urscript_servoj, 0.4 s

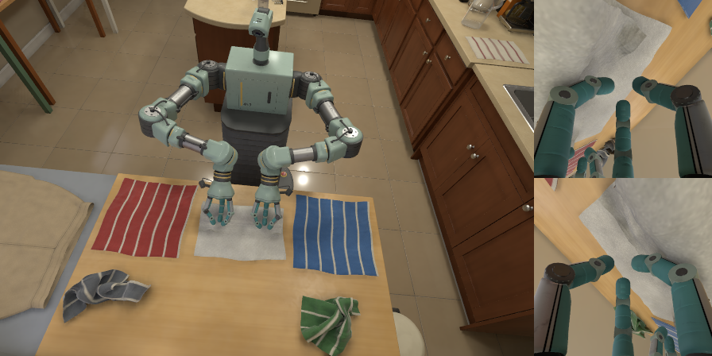R joints 97 24 -97 100 -153 91 116, 644 -79 919, 67 0 -75, -37 87 -33, 23, tips 0 -20 146, 17 10 146, -17 10 147. L joints 97 25 -97 102 -154 92 116, 639 84 918, 66 0 -75, 37 87 33, 24, tips 0 21 147, 17 -10 147, -17 -10 147. Torso joints 257. Base. Camera 1097 61 1848, -58 1 -82, -8 99 7
servoj([1.6907, 0.4257, -1.6922, 1.7512, -2.6758, 1.5867, 2.0162]) # right
rq_move(214) # right
set_thumb([0.000, -0.020, 0.146]) # right
set_index([0.017, 0.010, 0.146]) # right
set_middle([-0.017, 0.010, 0.147]) # right
servoj([1.6906, 0.4391, -1.6925, 1.7777, -2.6850, 1.6050, 2.0220]) # left
rq_move(212) # left
set_thumb([0.000, 0.021, 0.147]) # left
set_index([0.017, -0.010, 0.147]) # left
set_middle([-0.017, -0.010, 0.147]) # left
set_torso([0.257])
set_base([0.000, 0.000, 0.0000])

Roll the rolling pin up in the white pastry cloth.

servoj([1.7107, 0.4496, -1.7024, 1.8570, -2.7029, 1.6445, 2.0620]) # right
rq_move(209) # right
set_index([0.020, 0.011, 0.147]) # right
servoj([1.7120, 0.4570, -1.7021, 1.8803, -2.7124, 1.6657, 2.0675]) # left
rq_move(208) # left
set_thumb([0.000, 0.020, 0.147]) # left
set_index([0.019, -0.012, 0.147]) # left
